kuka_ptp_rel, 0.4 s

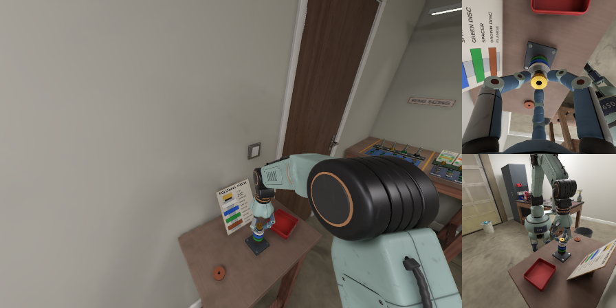R joints -5 26 94 -1 52 171, 509 50 128, 1 1 -100, -97 -25 -1, 32, tips 0 -24 146, 21 12 147, -21 12 147. Torso joints 282. Base. Camera 64 204 702, 89 -6 -45, -7 -100 0

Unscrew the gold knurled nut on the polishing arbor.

PTP_REL {A1 -0.15, A2 0.02, A3 -0.05, A4 -0.49, A5 0.09, A6 -3.94}
GRIP(22.4)
SET_thumb({thumb_x 0.0, thumb_y 4.1, thumb_z 0.0})
SET_index({index_x -4.5, index_y -3.1, index_z -0.9})
SET_middle({middle_x 3.4, middle_y -1.6, middle_z 0.1})
